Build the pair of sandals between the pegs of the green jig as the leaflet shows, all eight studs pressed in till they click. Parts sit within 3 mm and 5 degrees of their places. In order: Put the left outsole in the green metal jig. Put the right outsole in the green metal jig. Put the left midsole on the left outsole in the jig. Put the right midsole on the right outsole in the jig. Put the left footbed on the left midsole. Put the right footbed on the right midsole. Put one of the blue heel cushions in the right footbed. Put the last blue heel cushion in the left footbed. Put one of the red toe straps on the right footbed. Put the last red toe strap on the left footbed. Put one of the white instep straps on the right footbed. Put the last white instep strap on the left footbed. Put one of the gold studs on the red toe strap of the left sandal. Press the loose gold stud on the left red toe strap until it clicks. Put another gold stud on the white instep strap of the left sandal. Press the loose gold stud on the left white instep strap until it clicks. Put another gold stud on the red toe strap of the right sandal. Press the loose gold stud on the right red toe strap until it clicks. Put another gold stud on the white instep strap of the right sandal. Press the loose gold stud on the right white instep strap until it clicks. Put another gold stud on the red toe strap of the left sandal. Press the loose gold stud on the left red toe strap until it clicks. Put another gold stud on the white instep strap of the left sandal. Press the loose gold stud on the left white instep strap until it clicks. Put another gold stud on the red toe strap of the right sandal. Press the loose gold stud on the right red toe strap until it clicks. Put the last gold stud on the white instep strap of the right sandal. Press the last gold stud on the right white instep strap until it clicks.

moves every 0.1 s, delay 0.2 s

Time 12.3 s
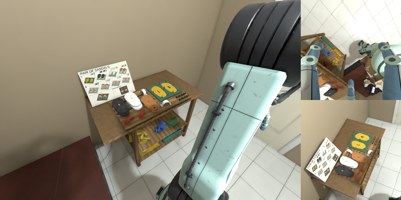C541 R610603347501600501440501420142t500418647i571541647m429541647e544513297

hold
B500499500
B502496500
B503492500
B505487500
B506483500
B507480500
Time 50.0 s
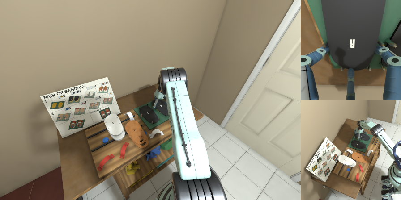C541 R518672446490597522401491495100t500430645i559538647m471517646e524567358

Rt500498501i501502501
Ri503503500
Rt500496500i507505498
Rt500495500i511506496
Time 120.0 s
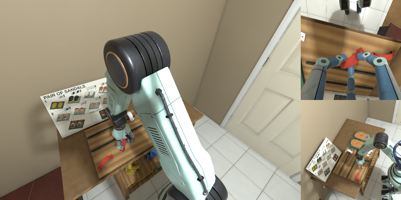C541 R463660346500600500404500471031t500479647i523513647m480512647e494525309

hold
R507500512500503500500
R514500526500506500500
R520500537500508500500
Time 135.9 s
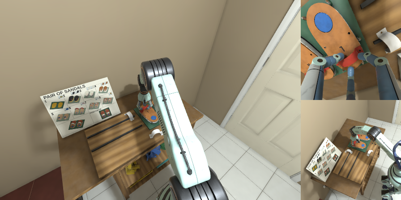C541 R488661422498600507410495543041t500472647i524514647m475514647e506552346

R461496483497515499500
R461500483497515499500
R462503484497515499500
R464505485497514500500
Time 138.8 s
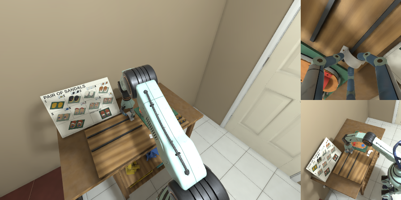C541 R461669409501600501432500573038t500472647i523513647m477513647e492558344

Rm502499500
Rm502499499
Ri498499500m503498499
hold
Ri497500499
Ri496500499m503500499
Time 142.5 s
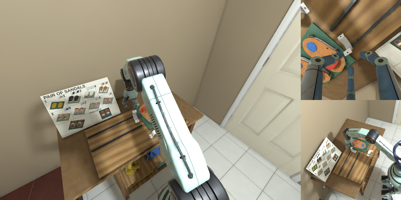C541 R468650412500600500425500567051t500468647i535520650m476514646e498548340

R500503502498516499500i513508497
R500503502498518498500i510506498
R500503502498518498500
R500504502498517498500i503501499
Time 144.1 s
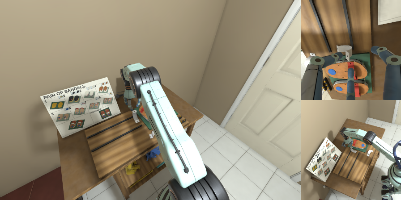C541 R468655414506599486516513598069t500468647i555532646m472516646e496562348

R501504502499517496500
R500503502499517496500
R500503502499516496500
R500502501499513497500
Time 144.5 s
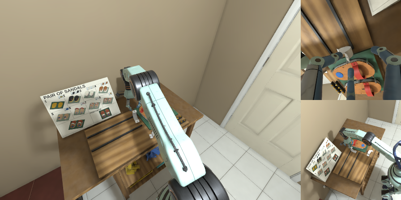C541 R469657415508598483542512590069t500468647i555532646m472516646e495567350

R500501501500509498500
hold
hold
R501505499
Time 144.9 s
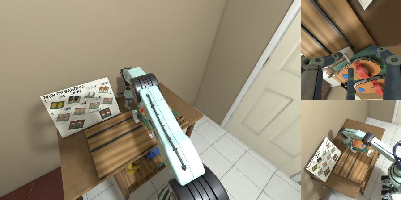C541 R469658415509598480560511579069t500468647i555532646m472516646e495571351

R501510499
R501513499
R500515500
R500516500
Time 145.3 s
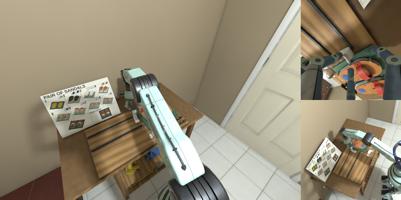C541 R469660415509598480561511579069t500468647i555532646m472516646e495571352

R500515500
R500514500
R500513500
R500508500
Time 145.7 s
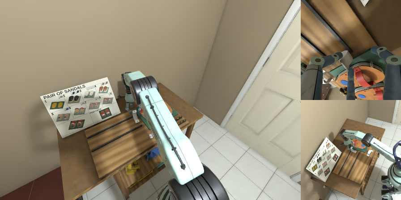C541 R469667415509598480561511579069t500468647i555532646m472516646e494574353

R500503500
hold
hold
Rt500502500m501499500
hold
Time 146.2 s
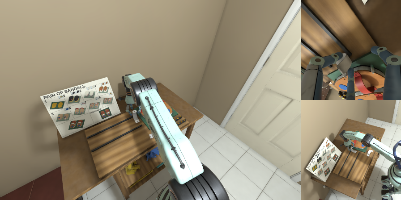C541 R469670415509598480561511579069t500468647i555532646m472516646e494576353

hold
Rt500502500m501499500
Rm501500500
Rt500502500m502500500
Rt500502500
Rm501499500
Rt500502500m501499500
Rt500502500
Rt500502500m501499500
Rt500503500m501499500
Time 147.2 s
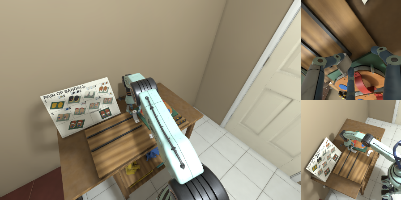C541 R469670415509598480561511579063t500473647i555532646m475514646e494576353

hold
Rt500502500m501499500
hold
Rt500502499
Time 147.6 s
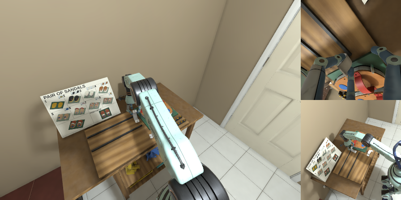C541 R469670415509598480561511579061t500476647i555532646m476514646e494576353

Rt500503499
hold
Rm502500500
Rt500501500
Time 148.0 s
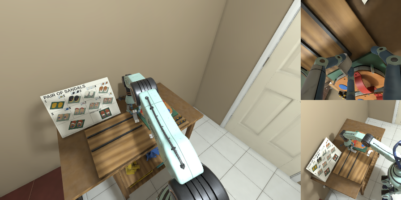C541 R469670415509598480561511579060t500477646i555532646m476514647e494576353

Rm501499500
R501496499
R501490497502500500500
R502487494503500501500
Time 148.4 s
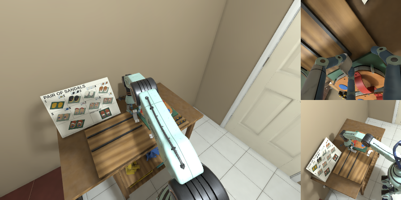C541 R469670415509598480561511579060t500478647i555532646m476515647e494576353

R502487492503500502500
R503485490505500502500
R503484487506500502500
R503483484507500503500
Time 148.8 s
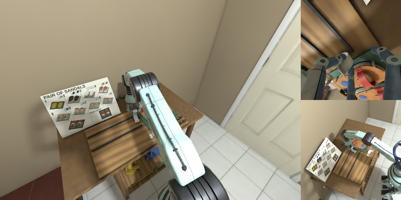C541 R470665413507598484560509579060t500478647i555532646m476515647e495568350

R504484483507500503500
R504484483507500503500
R503485484506500503500
R502490489504500502500
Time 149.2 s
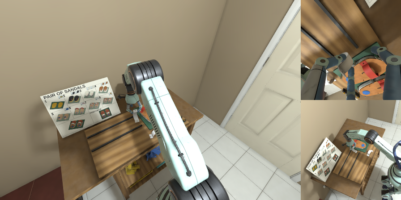C541 R471658406503600496560502580060t500478647i555532646m476515647e498547339

R501497496501500500500
hold
hold
R498499496499497503500
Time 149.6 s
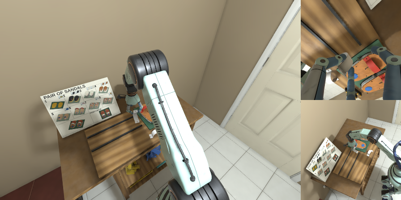C541 R472654403500600501560499580060t500478647i555532646m476515647e499543335

R496499491499493506500
R495499487499490508500
R494499485498489509500
R494498484498488510500
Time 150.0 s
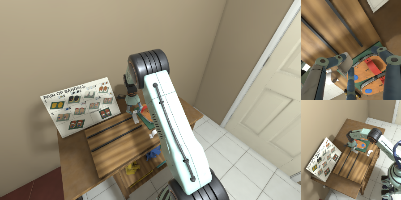C541 R471654400495600499554503584060t500478647i555532646m476515647e500541334

R494499484499488511500
R494499483500488511500
R494499483500488511500
R494499483500489511500
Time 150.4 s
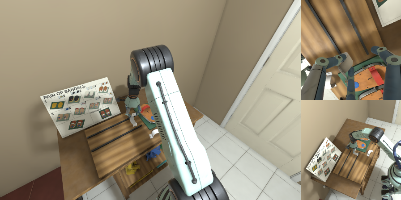C541 R467654393480598496537512592060t500478647i555531646m476515647e503537331

R493499483501488511500
R493500483501488511500
R494500484501489511500
R494500484502489512500
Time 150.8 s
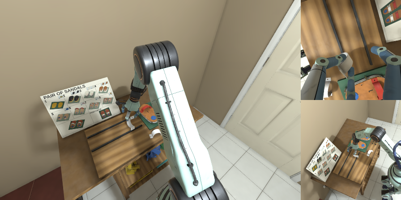C541 R464653385466594492517515597060t500478647i555531646m476515647e505534329

R493500483503489512500
R494500483503489511500
R494501483503489512500
R494501484504490512500
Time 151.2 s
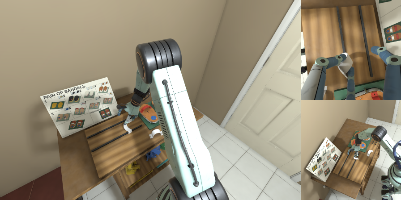C541 R461653379454588489501513599060t500478647i555531646m476515647e506533329

R494502483504490512500
R493502483504490512500
R493502483505490512500
R493501483506491512500
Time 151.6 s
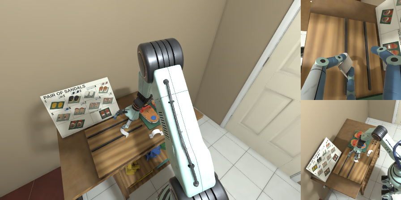C541 R458653371441580486484506598060t500478647i555531646m476515647e507533329

R494501484506492512500
R494502483506491512500
R494502483506492512500
R493502484507493513500
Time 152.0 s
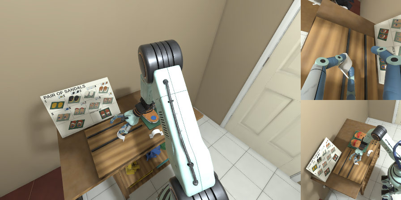C541 R455654363430569483470493595060t500478647i555531646m476515647e507535331

R493502483507493513500
R494502483507493512500
R494502484508493513500
R493503483508493513500
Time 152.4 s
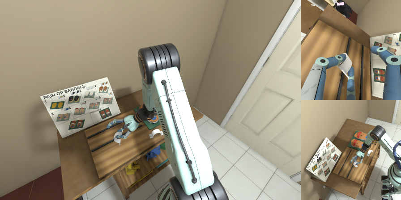C541 R452654356420557481462477590060t500478647i555531646m476515647e506538334

R494503485507495511500
R495502487506496509500
R496501491504497507500
R498501495502498504500
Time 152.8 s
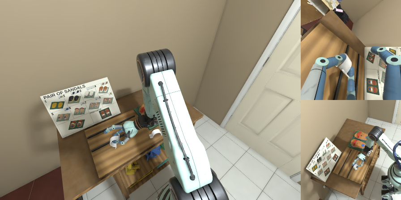C541 R448655348412543479460458581060t500478647i555531646m476515647e504544339

hold
hold
R500505500
R500509500
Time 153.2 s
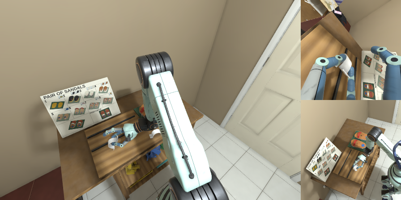C541 R447655346411539478460454579060t500478647i555531646m476515647e504546340

R502509501
R504508501
R507506501
R508504502
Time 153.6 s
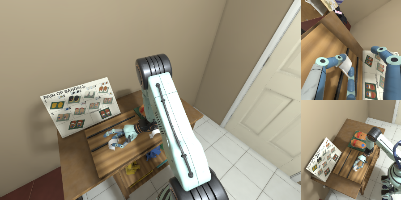C541 R448658346411539478460454579060t500478647i555531646m476515647e503548342

R509504503
R510504503
R511506503t500499500m501498500
R512507503t500498500
